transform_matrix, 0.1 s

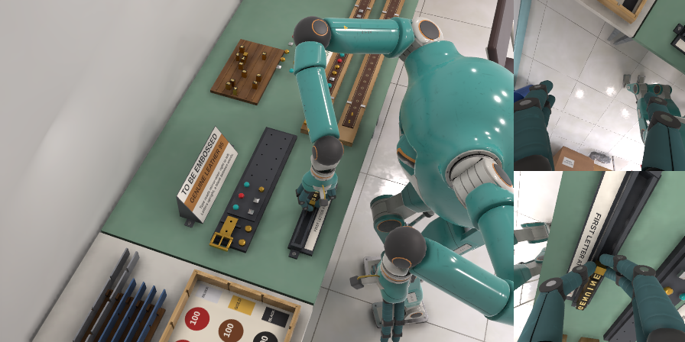R 403 94 39, 7 -3 -100, 100 3 7, 7, tips 0 -13 145, 12 9 146, -12 13 147. L 330 480 235, 0 0 -100, 0 -100 0, 126, tips 0 75 145, 12 -74 147, -12 -74 147. Base. Camera 634 978 1394, -5 -60 -80, -100 9 0
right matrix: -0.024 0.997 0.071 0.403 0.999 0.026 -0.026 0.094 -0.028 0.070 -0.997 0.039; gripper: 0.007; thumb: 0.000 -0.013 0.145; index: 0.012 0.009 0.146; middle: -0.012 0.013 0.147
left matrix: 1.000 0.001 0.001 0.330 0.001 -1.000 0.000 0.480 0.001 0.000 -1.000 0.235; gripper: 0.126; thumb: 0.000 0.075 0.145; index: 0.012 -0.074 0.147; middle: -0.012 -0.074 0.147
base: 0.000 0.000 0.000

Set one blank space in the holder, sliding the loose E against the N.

right matrix: -0.025 0.997 0.070 0.403 0.999 0.027 -0.026 0.094 -0.028 0.069 -0.997 0.038; gripper: 0.000; thumb: 0.000 -0.010 0.144; middle: -0.012 0.009 0.145
left matrix: 1.000 0.001 0.001 0.330 0.001 -1.000 0.000 0.480 0.001 0.000 -1.000 0.234
